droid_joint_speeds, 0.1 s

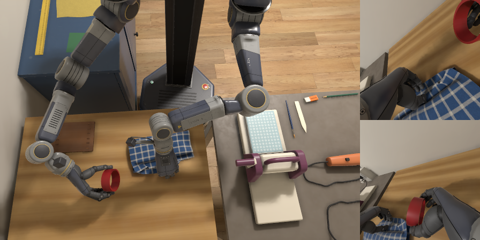R joints 36 65 -49 41 95 -76 9, 640 -205 83, -28 81 -52, 95 14 -29, 69, tips 14 5 124, 21 90 125, 4 88 125, -13 83 122, -28 85 109. L joints 3 77 -89 68 48 -82 83, 566 -31 16, -13 -3 -99, -96 -25 14, 12, tips 15 -33 125, 21 -60 125, 4 -60 125, -13 -61 122, -27 -63 109. Torso joints 449. Base. Camera 714 11 939, -35 1 -94, -8 100 4

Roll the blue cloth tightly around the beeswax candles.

[0.00, 0.00, 0.00, 0.00, 0.00, 0.00, 0.00, 0.44, 0.000, 0.000, 0.000, 0.000, 0.000, 0.000, 0.000, 0.000, 0.000, 0.000, 0.000, 0.000, 0.000, 0.000, 0.000, -0.01, -0.01, 0.00, 0.04, -0.01, -0.02, 0.04, 0.77, -0.001, 0.078, 0.000, 0.000, -0.091, 0.003, 0.000, -0.085, -0.003, 0.000, -0.073, 0.000, 0.001, -0.081, 0.000, 0.000, 0.000, 0.000, 0.00]
